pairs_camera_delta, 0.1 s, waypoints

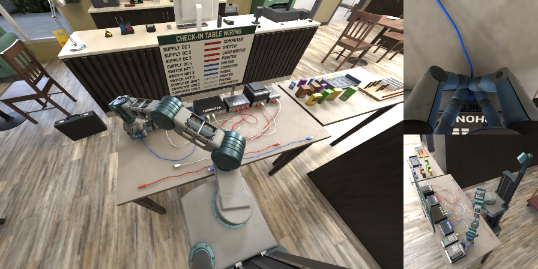R -381 3 842, -3 51 86, -90 -40 21, 13, tips 0 -12 152, 7 0 150, 0 20 159, -19 0 158. Base. Head -17 54. Camera 720, 0 -59 -81

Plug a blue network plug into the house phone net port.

position x=-3 y=-8 z=+6 rotation rx=+0.4 ry=-0.2 rz=+0.3 grip=-13 thumb thumb_x=+0 thumb_y=+7 thumb_z=-4 index index_x=-10 index_y=+0 index_z=-7 middle middle_x=+0 middle_y=-35 middle_z=-21 ring ring_x=+34 ring_y=+0 ring_z=-21 | base forward=+0 left=+0 turn_left=+0.0 | head pan=+0.9 tilt=+0.0
